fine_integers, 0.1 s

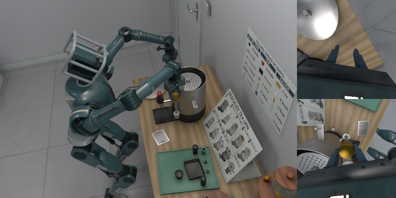R 510 -19 278, 0 -1 -100, -82 -57 1, 44. L 490 417 132, 1 0 -100, 65 76 1, 44. Base. Camera 519 -1146 1432, -10 69 -71, 99 2 -11
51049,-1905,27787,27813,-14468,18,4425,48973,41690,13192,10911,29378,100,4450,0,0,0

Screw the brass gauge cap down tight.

50909,-1734,27687,23845,-20353,-6,3610,48970,41699,13169,10911,29377,98,4450,-15,8,0
